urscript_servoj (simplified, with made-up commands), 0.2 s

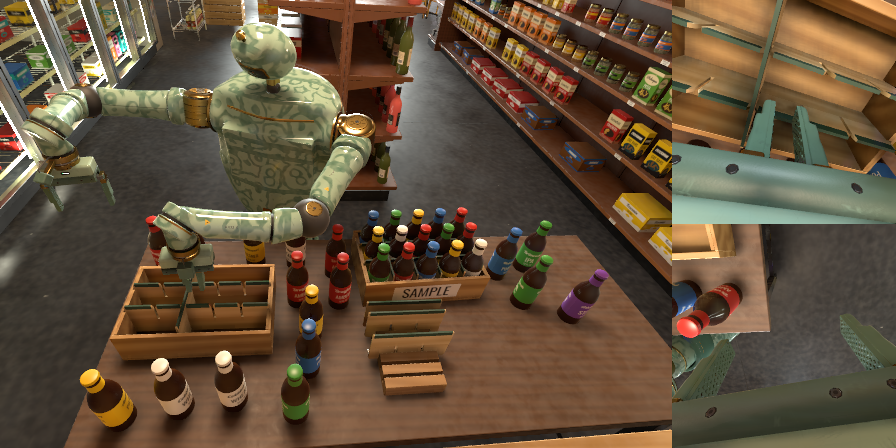R joints 110 72 -88 107 141 -125 50, 444 -385 269, 0 1 -100, 50 -87 -1, 110. L joints 85 -2 -73 67 112 -123 -48, 528 -45 158, 1 0 -100, -42 91 -1, 20. Torso joints 297. Base. Camera 1008 396 898, -73 -15 -66, -26 96 6
right: servoj([1.9136, 1.2529, -1.5326, 1.8687, 2.4666, -2.1825, 0.8724])
right: rq_move(0)
left: servoj([1.4832, -0.0324, -1.2818, 1.1663, 1.9603, -2.1467, -0.8345])
left: rq_move(210)
set_torso([0.297])
set_base([0.000, 0.000, 0.0000])

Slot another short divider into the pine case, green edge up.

left: servoj([1.5189, 0.1405, -1.3039, 1.3539, 2.0792, -2.1783, -0.6371])
